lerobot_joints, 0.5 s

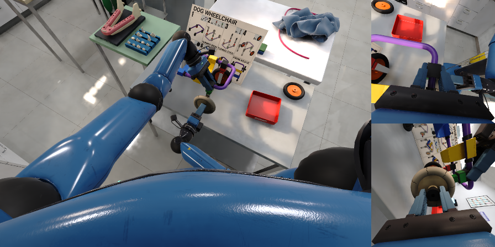R joints -44 -5 85 -84 -78 -165, 486 -123 95, 82 -56 -14, 5 -17 98, 34. L joints -24 54 35 45 -102 87, 549 -163 198, -48 -54 -69, -82 56 14, 30. Torso joints 778. Base. Camera 91 -6 821, 41 -4 -91, -9 -100 0
{"right_j1.pos": -44.3, "right_j2.pos": -4.9, "right_j3.pos": 85.0, "right_j4.pos": -84.1, "right_j5.pos": -77.6, "right_j6.pos": -165.1, "right_grip.pos": 36, "left_j1.pos": -24.1, "left_j2.pos": 53.8, "left_j3.pos": 34.5, "left_j4.pos": 44.8, "left_j5.pos": -101.6, "left_j6.pos": 87.4, "left_grip.pos": 32, "t1.pos": 778.2, "forward.pos": 0.0, "left.pos": 0.0, "turn_left.pos": 0.0}

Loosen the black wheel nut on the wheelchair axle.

{"right_j1.pos": -44.5, "right_j2.pos": -5.0, "right_j3.pos": 85.2, "right_j4.pos": -83.9, "right_j5.pos": -77.9, "right_j6.pos": -104.9, "right_grip.pos": 43, "left_j1.pos": -24.1, "left_j2.pos": 53.6, "left_j3.pos": 35.4, "left_j4.pos": 44.5, "left_j5.pos": -102.0, "left_j6.pos": 87.8, "left_grip.pos": 0, "t1.pos": 778.4, "forward.pos": 0.0, "left.pos": 0.0, "turn_left.pos": 0.0}
